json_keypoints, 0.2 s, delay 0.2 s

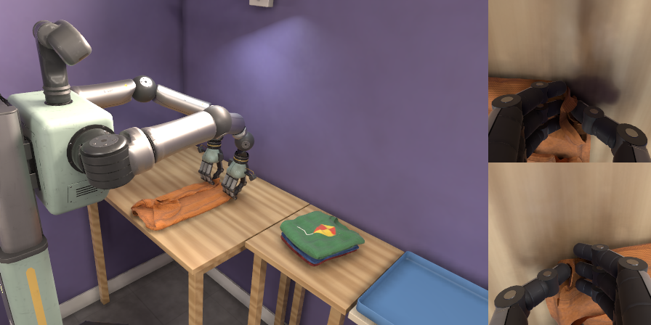R 654 -64 18, -9 8 -99, -100 -3 9, 4, tips 0 -8 141, 23 13 145, 0 14 145, -23 13 145. L 653 81 17, -10 -7 -99, 99 0 -10, 5, tips 0 10 141, 23 -13 145, 0 -13 144, -23 -12 145. Base. Camera -255 -1026 788, 64 64 -43, 73 -68 6
{"right": {"points": [664.5, -73.4, 137.2, 665.8, -63.8, 17.0, 641.7, -64.5, 19.1], "thumb": [0.0, -8.3, 140.9], "index": [23.0, 13.5, 144.9], "middle": [0.0, 13.6, 144.8], "ring": [-23.0, 13.0, 144.7]}, "left": {"points": [665.8, 89.7, 136.2, 666.0, 80.8, 15.9, 640.9, 80.9, 18.4], "thumb": [0.0, 10.4, 141.0], "index": [23.0, -12.8, 144.6], "middle": [0.0, -12.5, 144.5], "ring": [-23.0, -12.4, 144.6]}, "base": [0.0, 0.0, 0.000]}

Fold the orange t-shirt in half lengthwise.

{"right": {"points": [660.8, -73.5, 136.2, 659.9, -63.9, 16.2, 640.0, -64.5, 17.9], "thumb": [0.0, -3.9, 139.9], "index": [23.0, 9.4, 144.4], "middle": [0.0, 9.7, 144.4], "ring": [-23.0, 10.1, 144.7]}, "left": {"points": [662.6, 90.2, 134.4, 660.3, 81.5, 14.3, 640.4, 81.5, 16.4], "thumb": [0.0, 6.4, 140.0], "index": [23.0, -10.1, 144.6], "middle": [0.0, -9.5, 144.5], "ring": [-23.0, -8.9, 144.6]}, "base": [-0.1, 0.0, 0.000]}
